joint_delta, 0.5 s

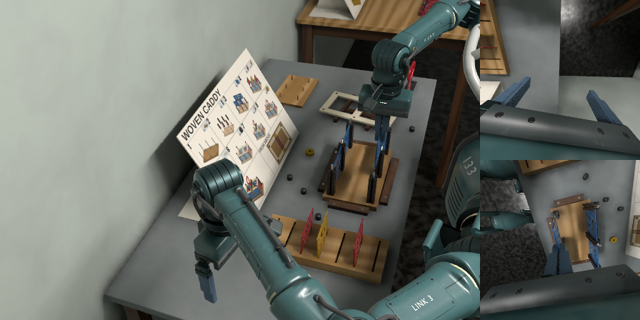R joints 122 41 -102 121 -65 86 -25, 349 -129 184, 0 0 -100, 98 20 0, 2. L joints 130 70 -113 98 105 -103 27, 418 399 215, 0 0 -100, 0 100 0, 110. Torso joints 279. Base. Camera 31 855 954, 46 -62 -63, -83 -55 -8

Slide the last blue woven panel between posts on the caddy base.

R482501489513476483508498
